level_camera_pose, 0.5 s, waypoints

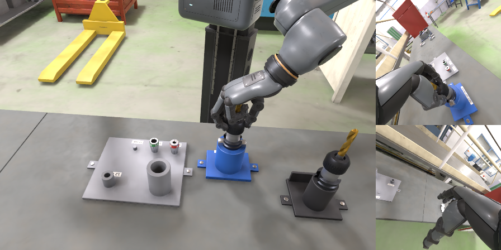R -331 175 710, 0 100 0, -50 0 -87, 96, tips 17 -13 122, 29 106 124, 6 107 125, -18 107 121. L 112 369 444, 0 100 0, 100 0 -2, 33, tips 17 -22 123, 26 -72 124, 6 -72 125, -14 -43 56. Base. Camera 519, 1 65 76, 100 -2 0
R417544428500600500450500413096t500500500i500500500m500500500r500500500 L528592361500600500600500498033t500500500i500500500m500500500r500500500 B500500500

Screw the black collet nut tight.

L528592361500600500545500410018t503470490i499515496m500515495
